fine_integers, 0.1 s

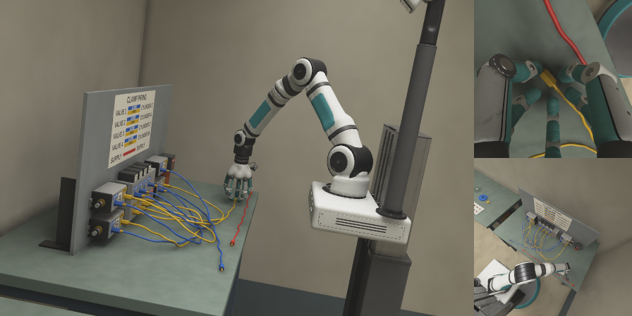R 442 -363 25, 0 -5 -100, -4 100 -5, 39, tips 0 -35 146, 24 -7 146, 14 20 147, -14 20 147, -24 -8 147. Base. Camera 285 1620 565, 9 -98 -19, -98 -12 15
44236,-36338,2547,565,-31380,837,3936,0,-3464,14646,2359,-741,14611,1396,1984,14659,-1420,1951,14670,-2356,-799,14659,0,0,0

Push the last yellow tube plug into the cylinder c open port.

44245,-36377,2039,590,-31383,850,3897,0,-3422,14694,2350,-732,14614,1337,1903,14676,-1420,1963,14667,-2344,-802,14663,13,-2,1
